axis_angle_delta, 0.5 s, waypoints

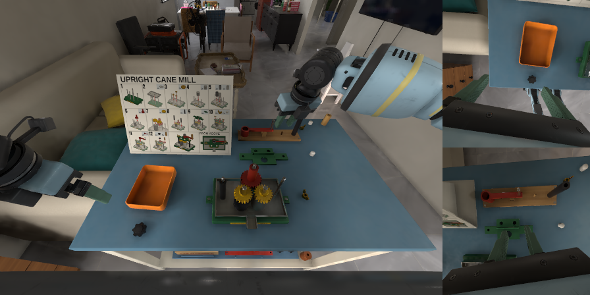R 612 -216 161, 25 6 -97, 19 -98 -1, 34. L 342 311 185, 16 -2 -99, -18 -98 -1, 110. Base. Head 0 48. Camera 184 0 510, 67 0 -74, 0 -100 0

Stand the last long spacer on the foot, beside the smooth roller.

right position: 10.7 -11.6 -2.1; rotation: 0.01 -0.01 -1.00 26.3; gripper: 3.7
left position: 0.0 0.0 0.0
base: 0.0 0.0 0.0
